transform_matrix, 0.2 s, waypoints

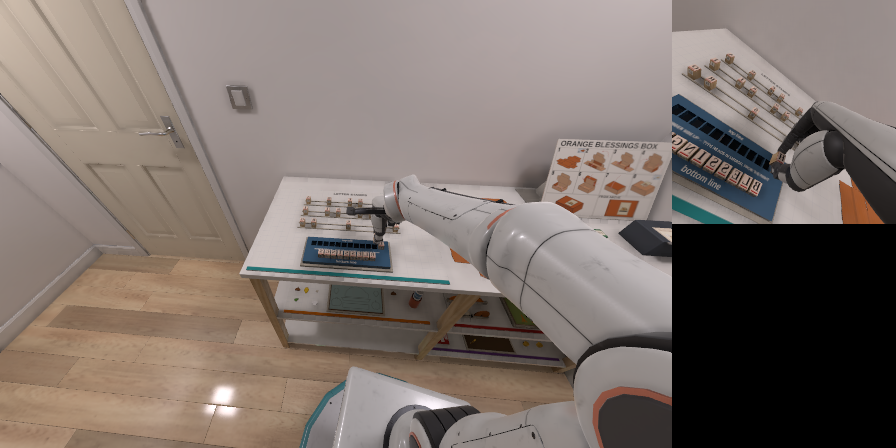R 546 181 87, 1 -1 -100, 98 19 1, 6, tips 21 46 176, 23 83 178, 10 63 89, -14 61 79, -31 59 72. Base. Camera 19 179 633, 69 19 -70, 27 -96 0
matrix: -0.187 0.982 0.011 0.546 0.982 0.187 -0.009 0.181 -0.010 0.009 -1.000 0.087; gripper: 0.006; thumb: 0.021 0.046 0.176; index: 0.023 0.083 0.178; middle: 0.010 0.063 0.089; ring: -0.014 0.061 0.079; little: -0.031 0.059 0.072
base: 0.000 0.000 0.000

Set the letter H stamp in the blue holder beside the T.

matrix: -0.188 0.982 0.002 0.544 0.982 0.188 -0.009 0.182 -0.009 0.001 -1.000 0.086; gripper: 0.000; thumb: 0.022 0.056 0.174; index: 0.024 0.074 0.175; middle: 0.009 0.063 0.089; little: -0.030 0.059 0.072
